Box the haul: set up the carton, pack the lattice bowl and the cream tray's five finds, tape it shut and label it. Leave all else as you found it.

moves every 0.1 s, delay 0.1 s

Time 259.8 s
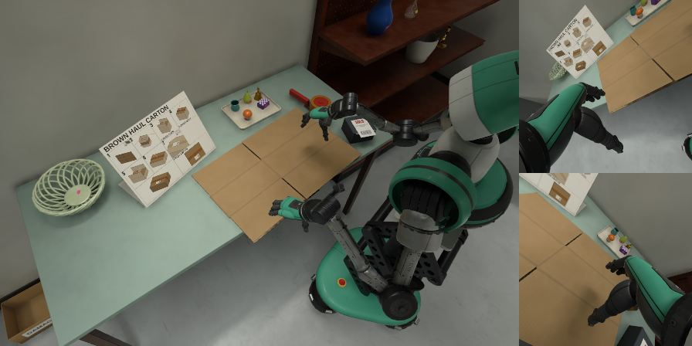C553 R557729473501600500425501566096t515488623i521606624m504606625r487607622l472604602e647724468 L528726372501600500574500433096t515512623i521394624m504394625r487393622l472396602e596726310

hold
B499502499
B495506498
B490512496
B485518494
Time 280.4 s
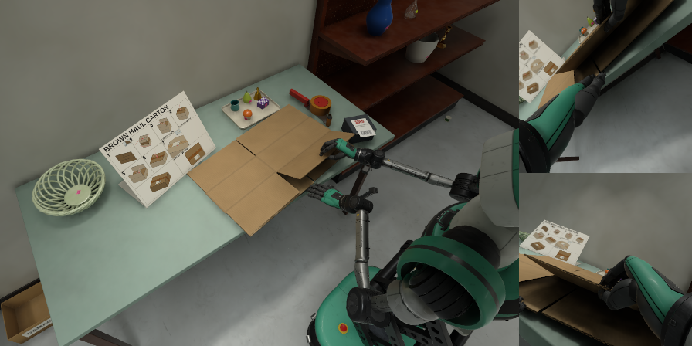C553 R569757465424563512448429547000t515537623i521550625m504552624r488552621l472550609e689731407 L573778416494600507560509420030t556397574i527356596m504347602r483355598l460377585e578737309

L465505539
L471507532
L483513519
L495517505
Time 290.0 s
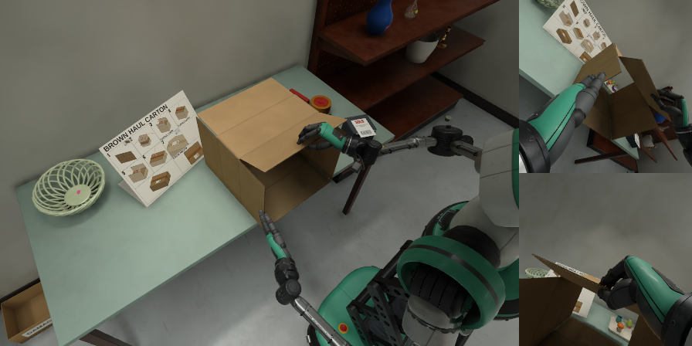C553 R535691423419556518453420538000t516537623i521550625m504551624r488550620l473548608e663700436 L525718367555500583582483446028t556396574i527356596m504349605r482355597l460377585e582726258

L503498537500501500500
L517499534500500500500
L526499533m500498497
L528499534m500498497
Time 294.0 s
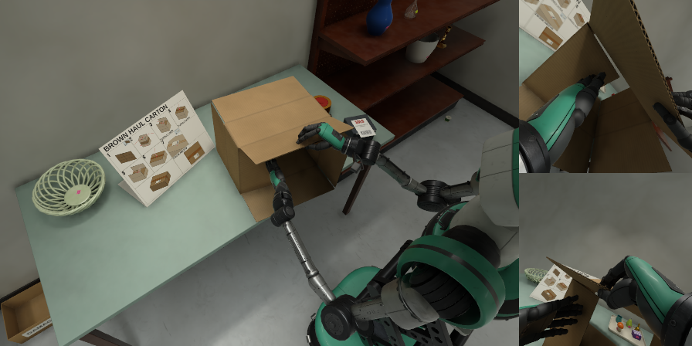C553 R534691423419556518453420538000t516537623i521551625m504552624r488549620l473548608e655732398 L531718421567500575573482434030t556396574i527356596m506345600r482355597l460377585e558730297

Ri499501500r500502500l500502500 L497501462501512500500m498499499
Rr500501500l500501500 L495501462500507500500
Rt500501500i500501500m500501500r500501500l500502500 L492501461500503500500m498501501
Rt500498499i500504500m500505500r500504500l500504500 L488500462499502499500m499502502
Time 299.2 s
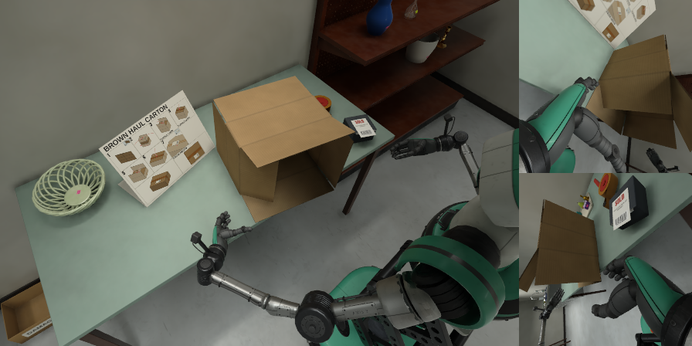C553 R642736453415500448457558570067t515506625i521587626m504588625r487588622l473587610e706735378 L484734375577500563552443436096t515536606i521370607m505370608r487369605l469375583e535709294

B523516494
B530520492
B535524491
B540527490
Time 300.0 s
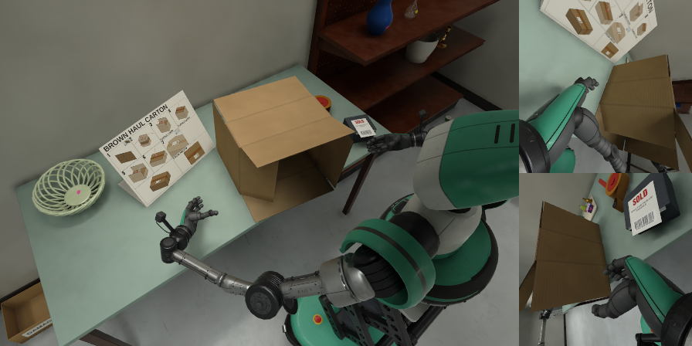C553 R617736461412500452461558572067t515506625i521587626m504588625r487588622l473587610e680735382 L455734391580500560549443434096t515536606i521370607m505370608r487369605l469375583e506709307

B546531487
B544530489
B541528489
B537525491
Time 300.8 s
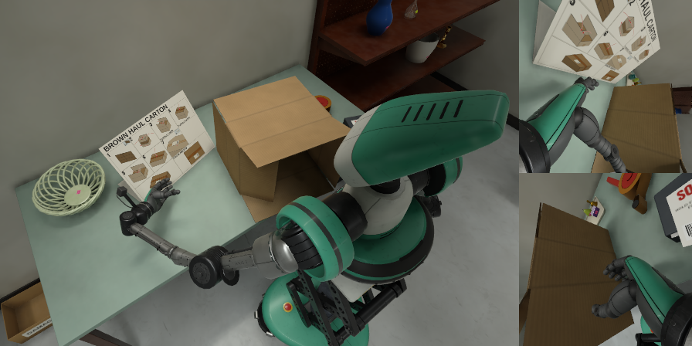C553 R589736472410501457465558574067t515506625i521587626m504588625r487588622l473587610e646735390 L423735411584500555545443431096t515536606i521370607m505370608r487369605l469375583e468709324

hold
hold
hold
hold
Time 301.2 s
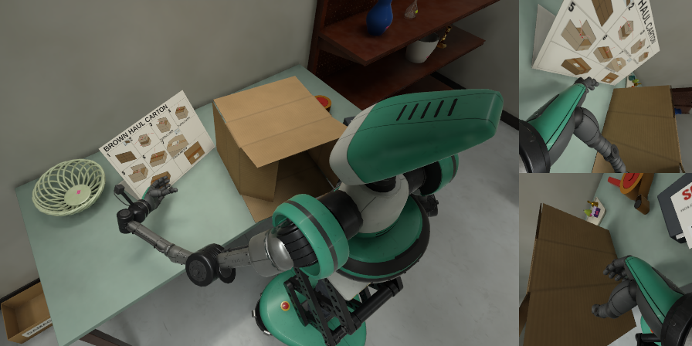C553 R588736472410500457465558574067t515506625i521587626m504588625r487588622l473587610e643735391 L422734412584500555545443431096t515536606i521370607m505370608r487369605l469375583e465709326

hold
R494501504502500501500 L511502507502501501500t500499502i500503502m499502502r500502501l501501502
R491501507504500502500 L524502513504502502500t500493507i500508507m499507506r500507506l502506507
R489501509505500502500 L533503517505503502500t500488510i500512510m500511510r500511510l503510511
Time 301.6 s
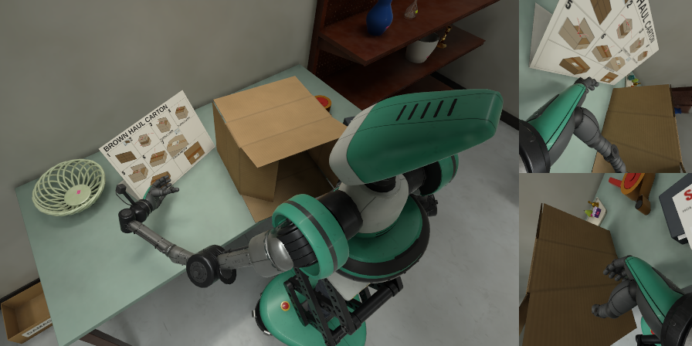C553 R586736473410500457464556575067t515506625i521587626m504588625r487588622l473587610e643735391 L424735413584500554545445430096t515535607i521371608m504371610r487371605l469375584e466710326

R489501509505500502500 L532502517505503503500t500493505i500502501m500501500r500505505l501504505
R488502509505500502500 L532503517504503503500t500503498i500502501m500502501r500501501l500502502
R487502509505500503500 L531504517504503502500t501500500i500506504m500506503r500504502l500505504
R487501509505501503500 L531504517505503502500t500494504i500511508m500512508r500510507l500511508
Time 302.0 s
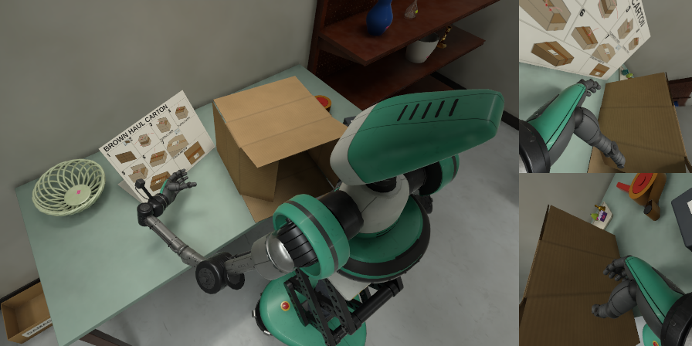C553 R582737477410501456463550578067t515506625i521587626m504588625r487588622l473587610e640736394 L438736420586500551544451425096t515530612i521378613m504377614r487377612l472384593e471717323

R488501508505501502500 L531503517505503502500t500490506i500512508m500512508r500513508l500511508
R488501508505500502500 L531503516505502503500t500491506i500512507m500511507r500512507l500508505
R488502509505500502500 L532503516505502503500t500493504i500513505m500511504r500513503l500505503
R488502509505500503500 L532503517505503502500t500494504i500513503m500512502r500512501l500505503
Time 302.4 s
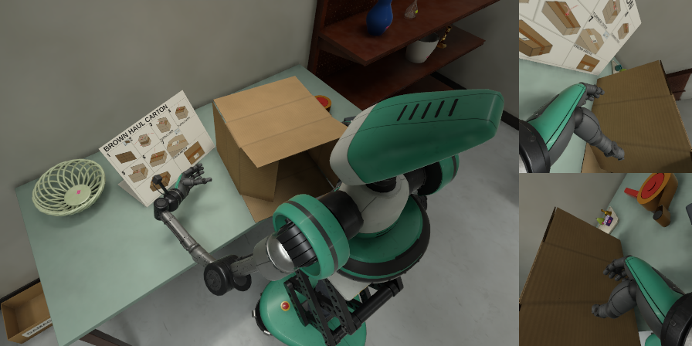C553 R577737480410500457461543581067t515506625i521587626m504588625r487588622l473587610e636737397 L450737427588500547543458420096t515519619i521393624m504392624r487392621l473399604e476722323

R488502509505501502500 L531503517504503502500t500492503i500509501m500511500r500511500l500505502
R487501507504500502500 L531503517504503502500t500489503i500509500m500512500e509507503
R485501504504500502500 L530503516504502502500t500488502i500504500m500505500r500506500
R484501500e498501500 L527502514t500489501i500504500m500505500r500506500l500504502
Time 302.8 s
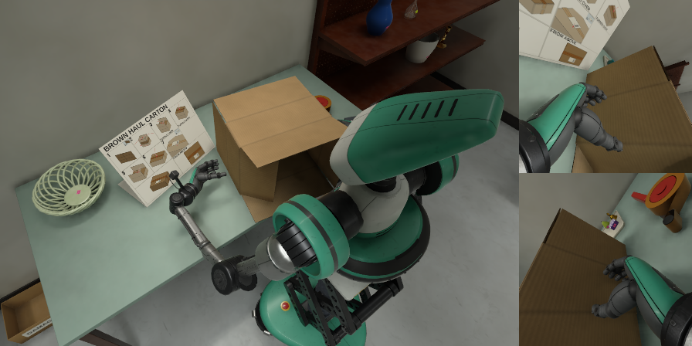C553 R572738483410500456459536584067t515506625i521587626m504588625r487588622l473587610e632738399 L463738433590500544541464416086t515508624i521407626m504407625r487405621l473405607e481726325

R482500496e505499497 L523501511501500501500i500504500m500504500
R481500492e504499494 L522499510t500494500
R481499491 L520499509i500501500m500501500
R488500494 L513500506t500489501i500504500m500503500
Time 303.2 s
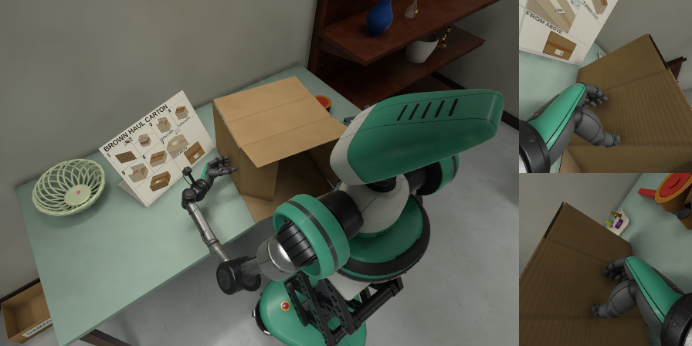C553 R565739482410500457460535585068t515505624i521587626m504588625r487588622l473587610e633738399 L472738438590500544541466415072t515498624i521411625m504411625r487410621l473409609e484728325

R490497495i500501500 L510498504t501486500i500506500m500503500
R489486495498500499500 L510486504497501498500t501486501
R487472496494499497500 L509473503494500497500t501487500
R485465497490498494500t501502500 L507465502490499495500t502491500i500501500m500503501
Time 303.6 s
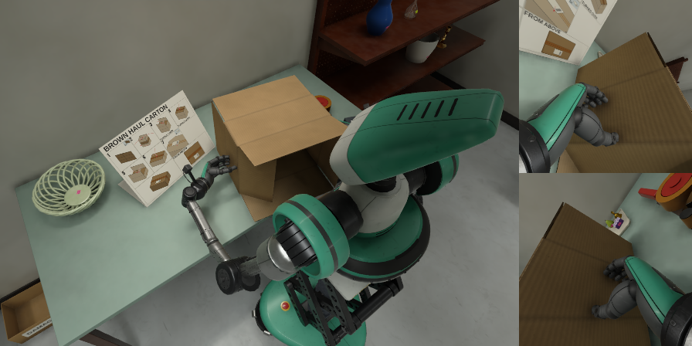C553 R564735482410500457460537584068t515505624i521588626m504588625r487588622l473587610e633738399 L471735438590500543540463416066t513495624i521415625m504411624r487410621l473409609e483727325

R483464498486498493500i500501500 L506465502486498493500t502494500i501500500m500502501
R482466499484498492500 L505466502483498491500t502496501i500499500
R481467500482497491500 L505467502482498490500t502498501i500498500m501502501
R481470500482497490500t500501501 L505469502482498490500t502499501
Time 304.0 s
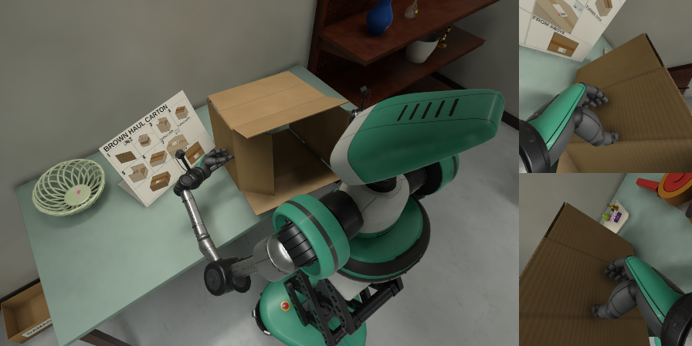C553 R560721484411500455463559572069t516505624i521589625m504589625r487588622l473587610e637734411 L469721437589500546537441428066t513493624i521414625m503411624r487410621l473409609e474720322

R481472499482497490500 L505472502482498490500i500498500m501501501
R481475499482497490500 L505475502482498490500t502499500
R481478499482497490500 L505477502482498490500
R481482499482497489500m501499500 L505480502482498490500t502499500
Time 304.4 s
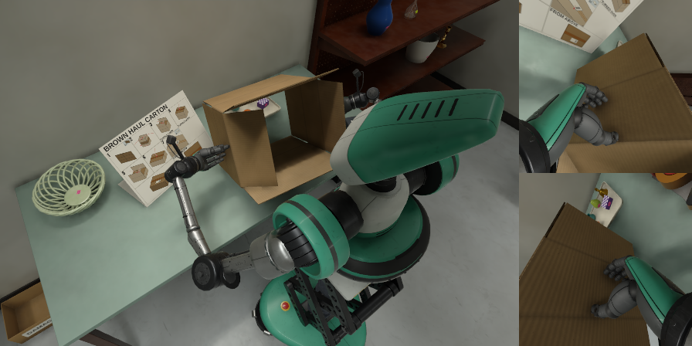C553 R557712486412500452469577556068t516505625i521589625m504589625r487588622l473587610e637729421 L467712437588500548531423444067t514494624i521413625m503412624r487410621l473409609e469714323

R481485498482497489500t499501500 L505484502482498490500
R481488498482497489500i501499499 L505487503482498489500
R481491498482497489500m500498500 L505490503482498489500
R481495499482497489500i500499500 L505494503482498489500t501500500
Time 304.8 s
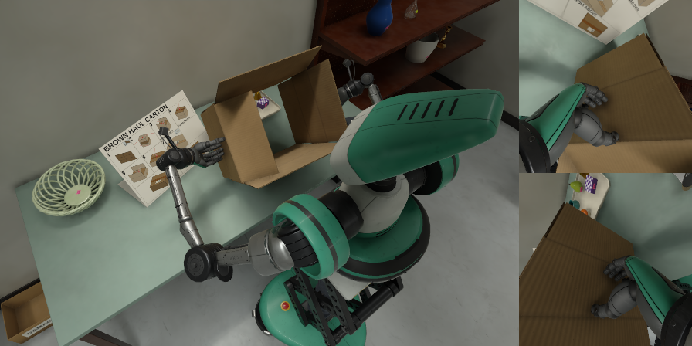C553 R553707488413500450480592534069t516505624i521588625m505588625r487588622l473587610e635722434 L465707436586500551520408466067t514494624i521413625m504411624r487410621l473409609e464708327

R480498499482496489500t498502501m500499501e485482524 L505498503482498489500
R480502498482496489500e491479523 L505502503482498489500
R480506498483496489500i500499501e494476522 L505505503482498488500
R481510498483497489500t498502500m499499501e491478520 L506509504483498488500t502499501
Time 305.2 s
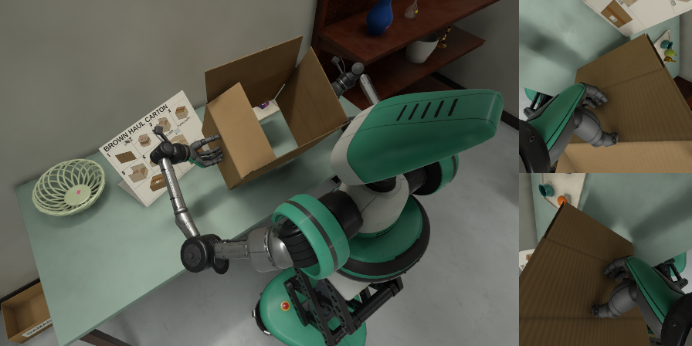C553 R549707490415500447494599510068t515505625i521588625m505588625r487588622l473587610e631714443 L462708435584500554507401490067t513495624i521413625m504412624r487410621l473409609e462704332

R481512498483497489500t499500500e486480518 L506511504483498488500
R481514498483496489500t500503500i500497501e482481517 L506514504483499488500
R480515498483496489500t500508500i500494500m500497500e477483515 L505515505484499488500
R481517497485497491500t500510500i500493500m500496500e475489510 L506517505486499490500
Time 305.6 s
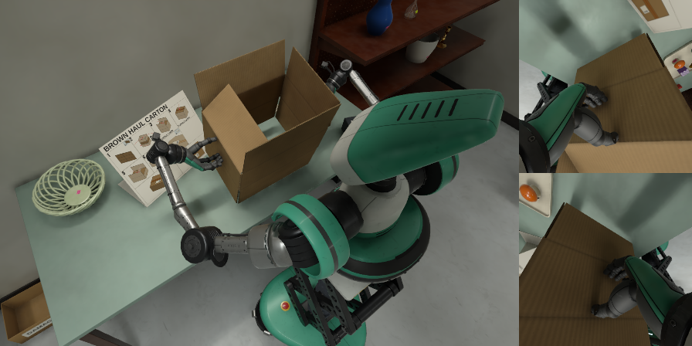C553 R545713493417501444510599487068t516506625i521589626m504589625r487588622l473587610e627705451 L460713434583500556491401514067t514494624i521413625m504412624r487410621l473409609e461701338

R483517496488497493500e478492507 L507517505489499492500
R485517494493498496500t500509500i500494500m500497500e485495504 L508517505493499495500
R488516493496498498500t499507500i500495500m500498500e489498502 L509517506496500497500
R489510493498498499500t499505500e491501499 L510510506498500498500
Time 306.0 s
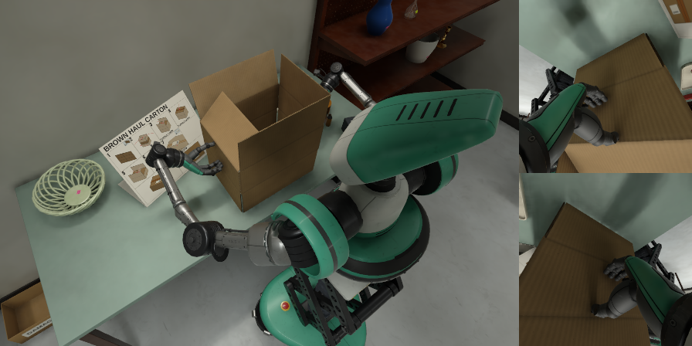C553 R543720494418501443519594473067t516506625i521589625m504587625r487588622l473588610e620701454 L459721434581500558481406527067t514494624i521413625m504412624r487410621l473409609e462701342

Rt500504500i500497501m500500501e493502499
Rt500504500
Rt500504500i499500500
Rt500503500m500502500
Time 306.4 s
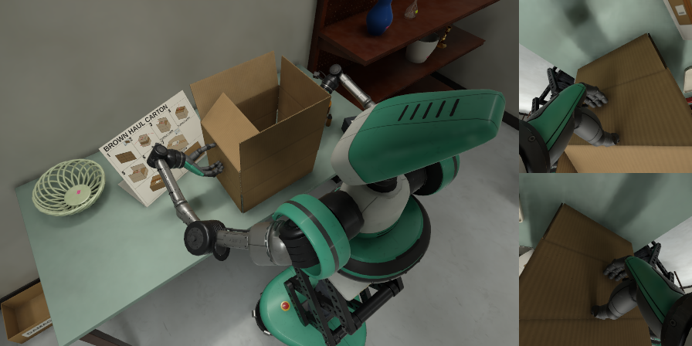C553 R543722494418501443520594472068t515504624i521587625m504586625r487588622l473588610e619700454 L459722434581502558481406529066t514497624i521417625m504416624r487410621l473409609e463701343

R497498500504498503500
R513496515511497508500
R522489525521493512500t500507501i500494501m500498501r500497500l499500500
R522478526529488514500t500512500i500491500m500495500 Lt501500500i500497500m500497501
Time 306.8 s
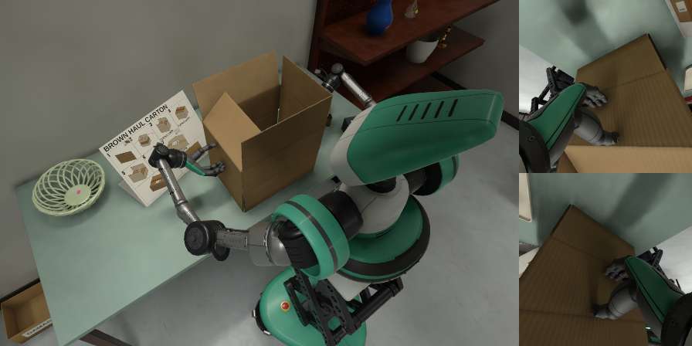C553 R546721498419500441514597481066t515506624i521587625m504587625r487588622l473588610e620700455 L461722435582501558480406528066t515494624i521413625m504413625r487410621l473409609e463702343

R513470520535483514500t501520498i500486499m500493499r500494500l500496499 Lt500501500
R505465515537481513500t499500500i500499500m500498500r500498500l500503499 Lm500498500
R502464513538480513500t499499500i501500500m500495500r500495500l500498499
R502463512539480513500m500496501r500494500l499497500
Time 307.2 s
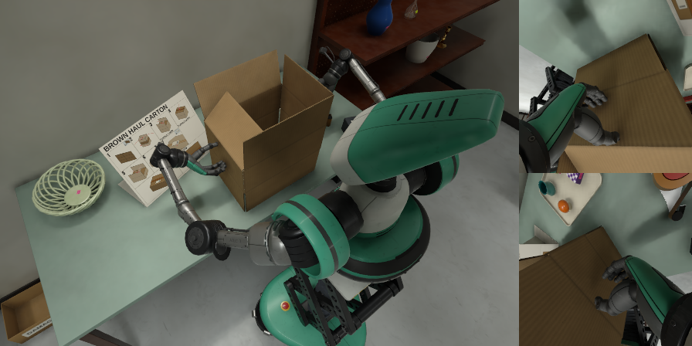C553 R551710505433517427493596529047t515518624i521577625m504582625r488584622l473587609e622693457 L461722436582500558480406528068t515495625i521411625m504411625r487410621l473409609e463702343

R503464511539480513500t500503500i500495500m500496500r500495500
R503464510539481513500t500504500m500495500r500495500l500497500e513489502 Lm500501500
R502464508538481514500i500496500m500495500r500495500l500492500
R500464504538481515500t500503500i500495500m500495500r500495500l500491500
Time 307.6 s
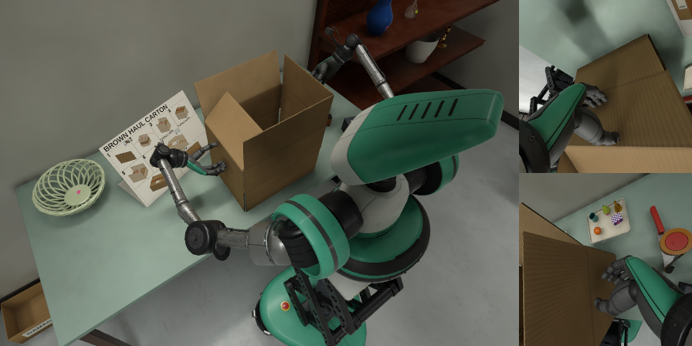C553 R552697510448546428464565567041t515519624i521574625m504575625r488577622l473581610e625689458 L461722436581500558480406528069t515495625i521411625m504411625r487410621l473409609e463702343

R498466500538482515500t500508500m500495500r500495500l500490500 L500500500
R497466496539483516500t500504500i500496500m500495500r500495500l500497499
R496468493537484515500t500507500i500496500m500495500r500495500l500496499
R493472489533485514500t500503500i500496500m500495500r500495500l500495500
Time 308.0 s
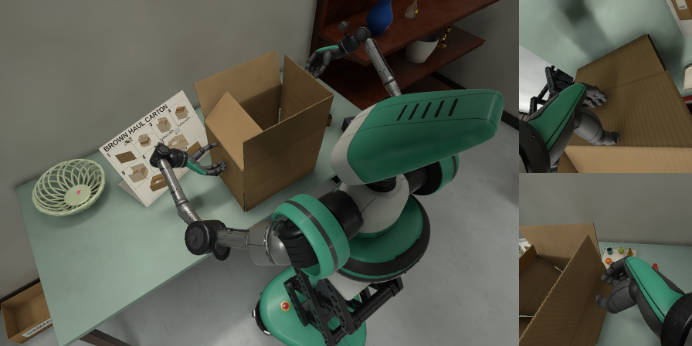C553 R551685510452570447437515576029t515525624i521569625m504569625r488570622l473571609e631689457 L461722436581500558480406528068t515495625i521411625m504411625r487410621l473409609e463702343

R483479482526488508500t500504500i500496500m500495500r500495500
R470489473518493501500t500504500i500496500m500496500r500495500l500496500
R461498467510497496500t500504499i500498500m500499500
R458503467505499495500t501514496i500493498m500497499
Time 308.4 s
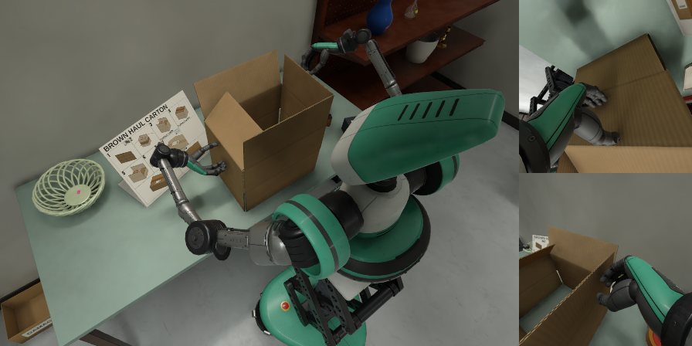C553 R541678501454582466426485565018t515530624i521563625m504563625r488563622l473565609e632692456 L461722436581500558480406528068t515495625i521411625m504411625r487410621l473409609e463702343

R459508470504500495500t500501500i500499500m500499500
R460513472504500495500t500506498i500497499m500497499
R462521475504500495500t501512496i500496499m500496499 L500499500501500500500m500499501
R464527479503500495500i500495499e484505501 L499499499502500501500
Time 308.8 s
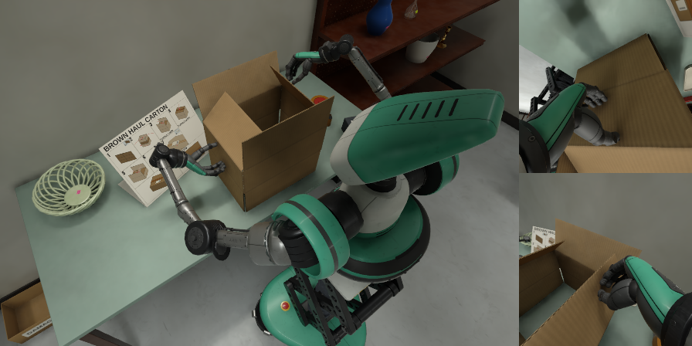C553 R528682492459586470425487565007t516537622i520557623m504561625r488563622l473565609e627693457 L461722435582500558480406528068t515495625i521411625m504412625r487410621l473409609e463702343

R468533485503500494500t501506498i500499500 L493498495505500503500t500503500i500497500m501496501r500497500l500497499
R472539492504500493500t499487504i501509503m500504501 L485497490510499507500m501495500
R479538499504500494500t499487504i501510503 L478491488515502513500t500505500i500495500m500494500r500495500l500495498
R487531504503500495500i501511503 L478482490520508520500t500506500i500494500m500495500r500495500l500495498
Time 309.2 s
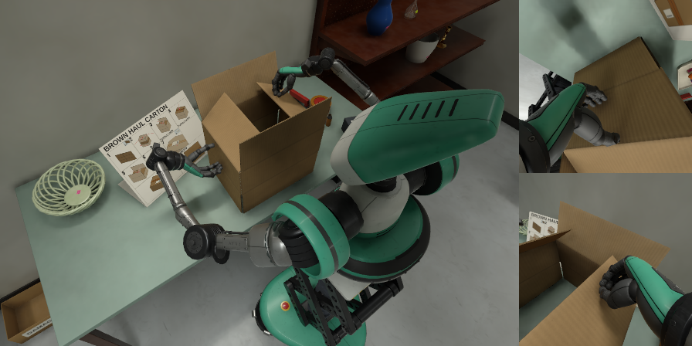C553 R516695487466591475424489564006t515538622i521558624m504560624r488563622l473565609e621695457 L457721433581500558487403519074t515498625i521409625m504407626r487408621l473407608e462702340

R494520506502500497500i500507502m499503502 L482473496523514526500i500495500m500496500r500495500
R499514508501501497500i500499500m499503502 L485468500524518530500t500508500i500493500m500493500r500492500l500494497
R501511508501501498500t499498501i499496500 L487464503524520532500t500505500m500495500r500495500l500496498
R502512509i500496499 L487464503524520533500t500508498i500492498m500492499r500493500l499494497
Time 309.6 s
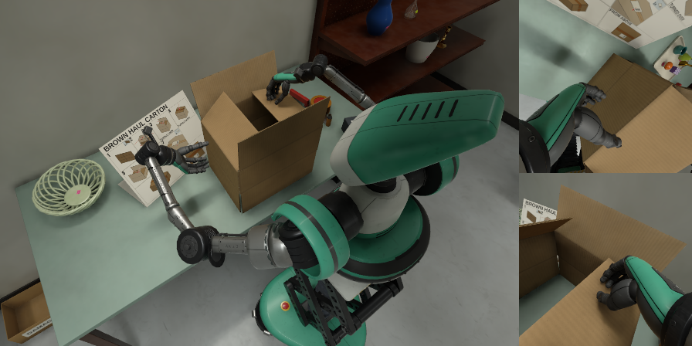C553 R514701488470593478423490563016t516532624i521565626m504561625r488562621l473565609e618697456 L450711430589516543523404487091t515506624i521400626m504400626r487399621l472400605e460698336

R501512508500500498500 L488464503524520533500t500504499i500497499m500496499r500496500l499497498
R501512508500500498500r499502501 L490464503524520532500t500508497i500492497m500492498r500492498l500494496e494486493
R501511507500501498500t498499500m500502501 L494464504525521531500t500503499i500498499m500497499r500497500l500498499
R502511507500501498500 L501466506525522530500t500507497i500493497m500493497r500493497l500493496
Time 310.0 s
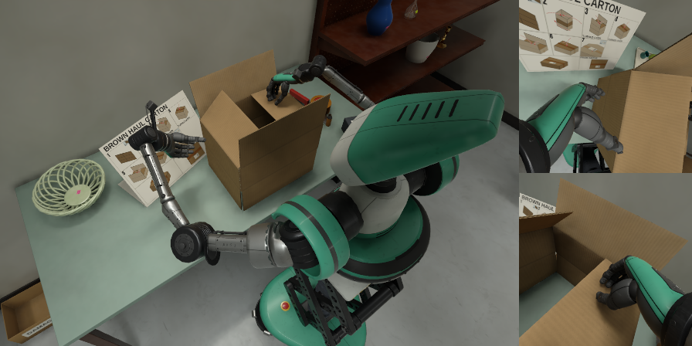C553 R514703490471594479423490563017t516531625i521562625m504563626r488561621l473565609e618697456 L445698431585544528552432448096t515514622i521393623m504392624r487392621l472394601e457692336

Rt499500499m501500500r499503501 L510467509525524528500t500504497
Rt500501499m500499499r499504502 L517468512525525527500t500509495i500490494m500491494r500492495l500492494
L523468514525526526500t500500499i500499499m500499499r500499499l500498498
R502505503 L525469514525527526500t500505498i500496497m500496497r500495497l500496496
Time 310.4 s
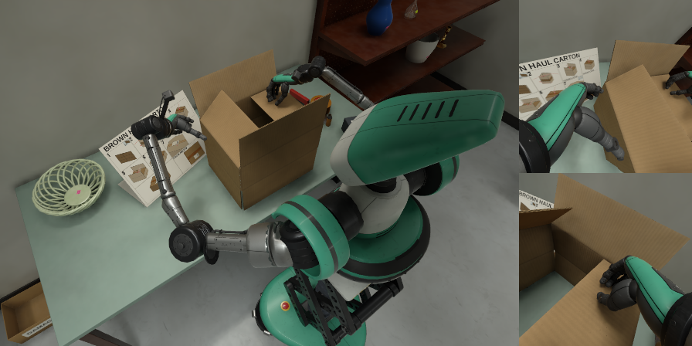C553 R514705491472594480423490563017t515531624i521562625m504563625r488561621l473565609e618697456 L449686434571567521546478414096t515522618i521385619m504385620r487385617l472388597e456690336

Rr499505502 L526469514525527526500t500499500i500502501m500501502r500501500l499500500
L525470513525527526500t500504497i500495496m500495497r500495496l499494495
L529474513524527525500i500497498m500497498r500497498
R502504504r499505502 L533481513523528523500t500508494i500491493m500492493r500491494l500494495
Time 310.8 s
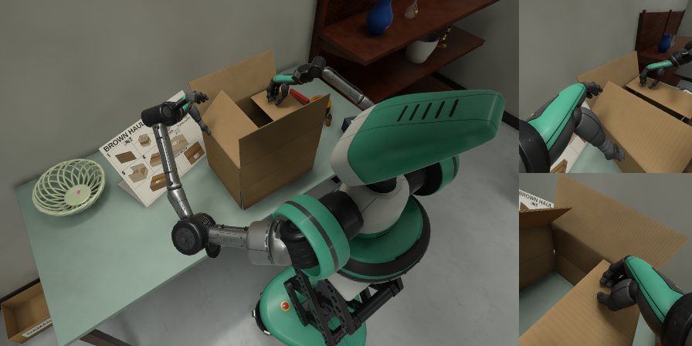C553 R514705491472594480423490563016t515531624i521562625m504562625r488562621l473565609e618697456 L460673440549584524505525403096t515523617i521382617m504381618r487381614l472386595e458690342

R503504504 L540490514520528520500t499504497i500496497m500497497r500497498l500496496
R504504505 L547501515516528517500t500508493i500493494m500493494r500493494l498492492
R505505505 L554509515513528515500t500508493i500492494m500492494r500493493
R505505505 L557514515512528515500
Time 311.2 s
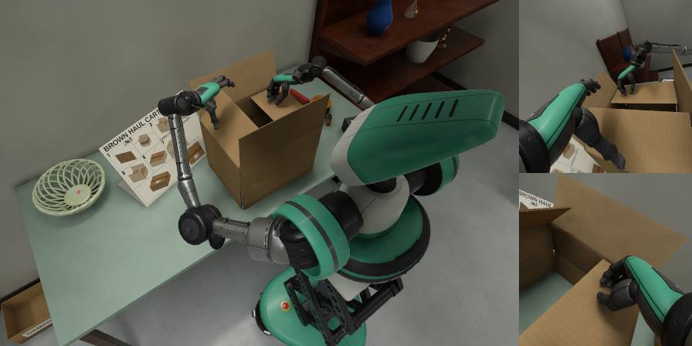C553 R515705492472594480423490563016t515531624i521562625m504562625r487563622l473565609e618697456 L475671445539588528466542416096t515532611i521375611m504375613r487375609l471380590e460692348

R505505505 L557516515511528514500l499496495
R505504505 L556518515510527514500m500499499
L548523515507521511500t500500499
L536532515502511508500t500500499e510507511
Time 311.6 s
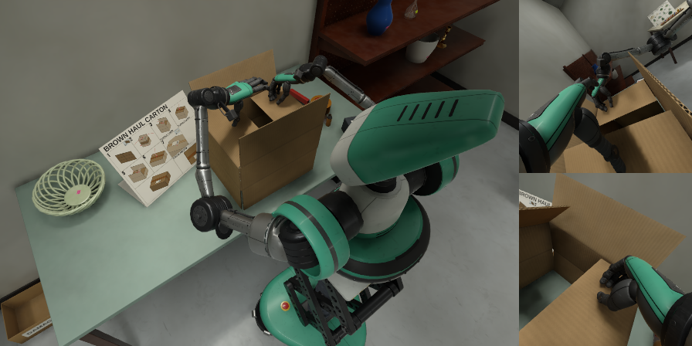C553 R516705493472594480423490563016t515531624i521562625m504562625r487565622l473565609e619697456 L497678450532591528430542443096t515536607i521370608m504370609r487370604l470376584e466695359

R503504503r499501500 L524539515498503506500
Rr499500500 L518540514497500505500
L515542513496499506500
Rr500499500 L514547512494499508500
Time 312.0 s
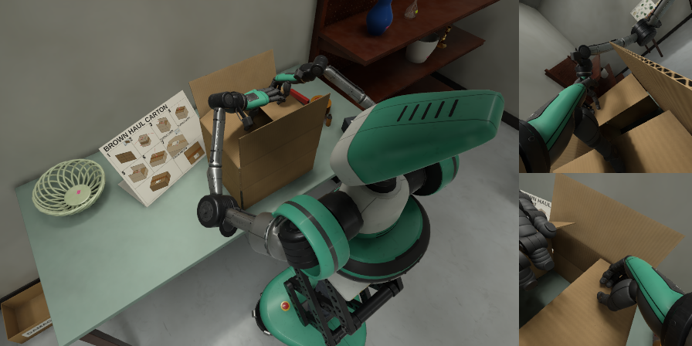C553 R516705493472594480423490563016t515532624i521562625m504562625r487565622l473565609e619697456 L507693455525594525423535446096t515537606i521370607m504370608r487370604l470376584e470698362

Rr500499500 L510548509492499510500
R502504502r500498500 L506544506492499511500t500499501
L502532503494500508500
L501517502497500504500t500499502
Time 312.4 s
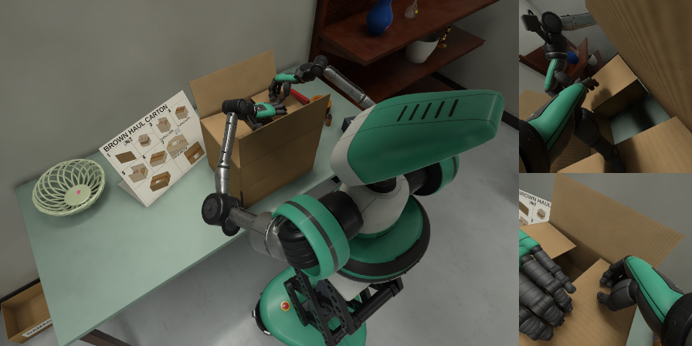C553 R516705493472594480423490563016t515532624i521562625m504562625r488564622l473565609e619697456 L510711458511598514420517442096t515537605i521370607m504370608r487370604l470376584e473700364

hold
Rr499499500
Lt499499501
R503501503499501499500t500497500i500503500m500503500r499502500l500503500 L500501501
R505483506500503497500r500503500 L498501503
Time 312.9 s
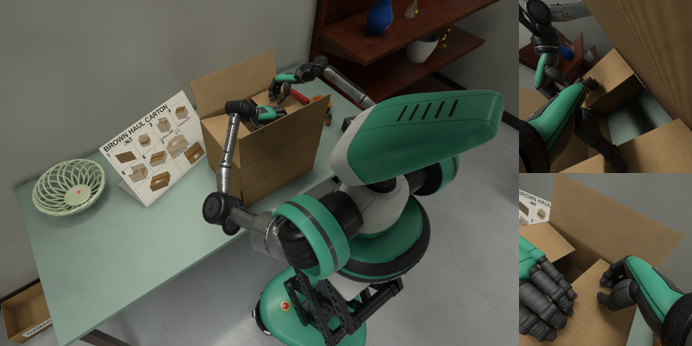C553 R516705493472594480423490563016t515531624i521562625m504563625r487563622l473565609e619697456 L510713458509599513420514442096t516537606i521370607m504370608r487370604l470376584e473700365

R507461509500505495500t500497500i500503500m500503500r500504500l500503500 L496501505
R506445510501507495500t501496500i500503500m500503500r500504500l500503500 L494501506t498499501
R505445510502507494500i500503500m500503500r500503500l500503500 L493501505501501499500
R498450513503507495500t500496500i500503500m500503500r501503500l500503500 L493501505
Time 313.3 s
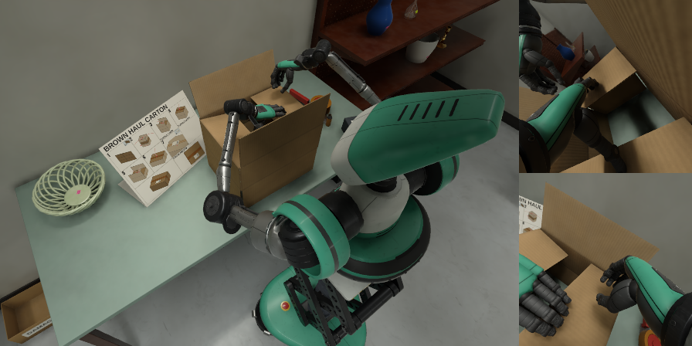C553 R519690496476596483427494568025t515527624i521566625m504567625r487568622l473569609e616690459 L508713460509599513420515442096t516536606i521369607m504369608r487370604l470376584e473700366

R491457518503507496500 L494501504i500501499
R480467524505507498500 L496502503i500502500
R471474530506506499500l500501500 L497502502t497499500m499502501
R464479534507506500500
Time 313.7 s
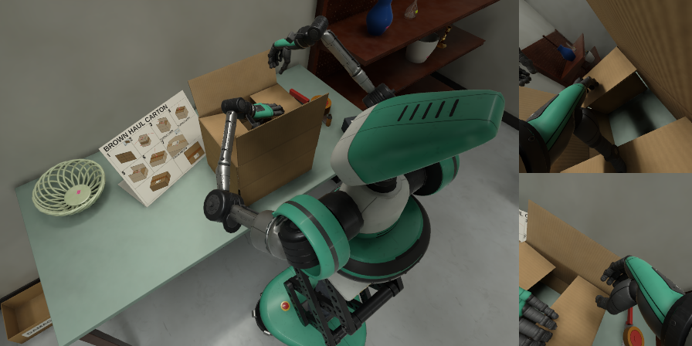C553 R512672506480598491434493575030t515524624i521569625m504569625r488570622l473571609e601674461 L507713461510599513419516443096t516536606i521370606m505369608r487370604l470376584e474699366

R461482535508507500500
R461487533508507501500t500501500r500499500
R466494529507506501500t500502500i500498500m500498500r500498500l500498500
R479507517505504500500t500503500m500499500
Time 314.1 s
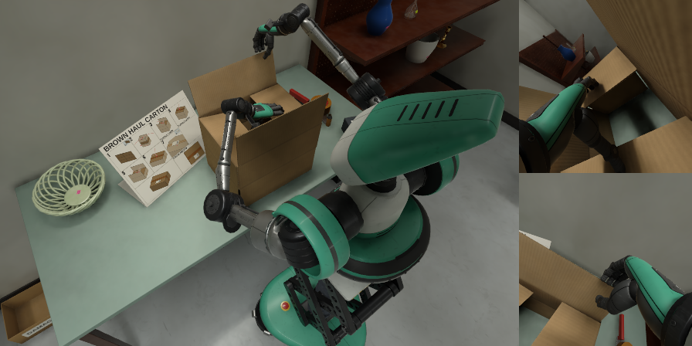C553 R498667519479598501441486579029t515525624i521569625m504569625r488569622l473572609e584661455 L507713461510599514419516443096t514536606i521370606m504369608r487370604l470376584e474699366

R492520506t501507499i499496499m500498500r500497500l500496500 Lm499503501
R501531498501501499500t500503500i500498500m500497500 Lt499500500i499500501
R505533496499500499500t500502500m500499500r500494500l500494500e516524508
R504523496t500498501m500499500r500498500l500498500 Lm500503502
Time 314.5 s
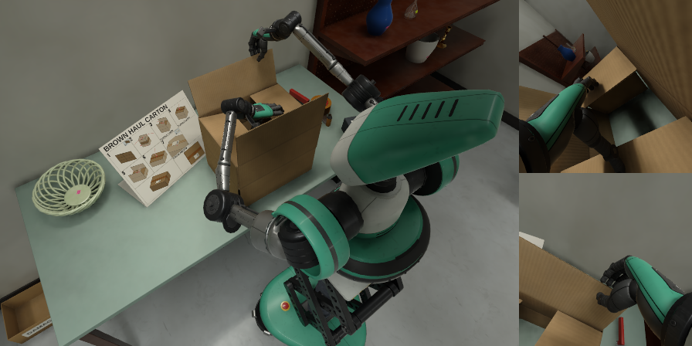C553 R497677520481598504442486580022t515529624i521566625m504566625r488565622l473567609e585667456 L507713461510599514419516443096t514536606i521370607m504370607r487370604l470376584e474699366

R501510498499500500500t500502500i500496500m500495500r500495500l500495500
R499503499t500503500m500495500r500495500l500495500 Lt500500501
Rt500504500i500495500m500495500
Rt500503500i500496500m500495500r500495500l500495500 Lm500502502
